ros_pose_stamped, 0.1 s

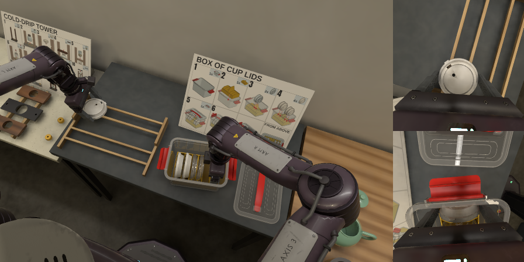R 494 -103 63, 0 0 -100, -97 -25 0, 97. L 551 418 54, 9 -31 -95, -97 -26 -1, 94. Base. Camera 150 -119 944, 46 13 -88, 37 -93 6
right_pose: {position: {x: 0.4944, y: -0.1029, z: 0.0628}, orientation: {x: -0.789, y: 0.614, z: 0.000, w: 0.002}}
right_gripper: {position: 0.0968}
left_pose: {position: {x: 0.5510, y: 0.4176, z: 0.0540}, orientation: {x: 0.783, y: -0.601, z: 0.130, w: 0.096}}
left_gripper: {position: 0.0942}
base: {forward: 0.0000, left: 0.0000, turn_left: 0.000}

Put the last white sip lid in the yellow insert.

right_pose: {position: {x: 0.4944, y: -0.1028, z: 0.0631}, orientation: {x: -0.790, y: 0.614, z: 0.000, w: 0.002}}
right_gripper: {position: 0.0969}
left_pose: {position: {x: 0.5513, y: 0.4178, z: 0.0547}, orientation: {x: 0.782, y: -0.601, z: 0.130, w: 0.098}}
left_gripper: {position: 0.0924}
base: {forward: 0.0000, left: -0.0001, turn_left: 0.000}
